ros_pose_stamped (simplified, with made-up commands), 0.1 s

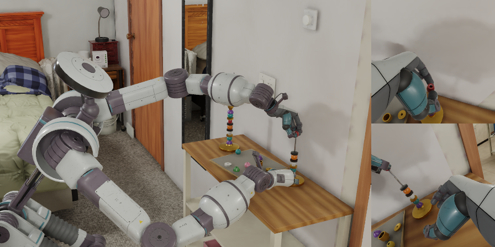R 941 -106 900, 14 85 -50, 99 -16 -1, 59, tips 22 19 153, 30 98 155, 6 98 154. L 1044 3 1039, 35 -36 -87, -66 -75 5, 6, tips 25 -39 133, 27 -75 135, 9 -55 84. Base. Camera 370 -1829 1787, 10 93 -34, 99 -10 0
right_pose: {position: {x: 0.9409, y: -0.1060, z: 0.9000}, orientation: {x: -0.662, y: -0.559, z: -0.378, w: 0.326}}
right_gripper: {position: 0.0587}
right_thumb: {thumb_x: 0.0216, thumb_y: 0.0186, thumb_z: 0.1532}
right_index: {index_x: 0.0297, index_y: 0.0976, index_z: 0.1548}
right_middle: {middle_x: 0.0059, middle_y: 0.0979, middle_z: 0.1543}
left_pose: {position: {x: 1.0445, y: 0.0027, z: 1.0390}, orientation: {x: 0.906, y: -0.333, z: 0.233, w: 0.114}}
left_gripper: {position: 0.0059}
left_thumb: {thumb_x: 0.0246, thumb_y: -0.0385, thumb_z: 0.1334}
left_index: {index_x: 0.0265, index_y: -0.0751, index_z: 0.1355}
left_middle: {middle_x: 0.0086, middle_y: -0.0546, middle_z: 0.0844}
base: {forward: 0.0000, left: 0.0000, turn_left: 0.000}

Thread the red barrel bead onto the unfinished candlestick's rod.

right_pose: {position: {x: 0.9409, y: -0.1060, z: 0.8999}, orientation: {x: -0.662, y: -0.559, z: -0.378, w: 0.326}}
right_thumb: {thumb_x: 0.0217, thumb_y: 0.0185, thumb_z: 0.1532}
right_index: {index_x: 0.0297, index_y: 0.0974, index_z: 0.1548}
right_middle: {middle_x: 0.0059, middle_y: 0.0984, middle_z: 0.1545}
left_pose: {position: {x: 1.0444, y: 0.0028, z: 1.0166}, orientation: {x: 0.907, y: -0.333, z: 0.233, w: 0.114}}
left_gripper: {position: 0.0021}
left_thumb: {thumb_x: 0.0252, thumb_y: -0.0405, thumb_z: 0.1329}
left_index: {index_x: 0.0272, index_y: -0.0718, index_z: 0.1338}
left_middle: {middle_x: 0.0087, middle_y: -0.0546, middle_z: 0.0841}
base: {forward: 0.0000, left: -0.0001, turn_left: 0.000}
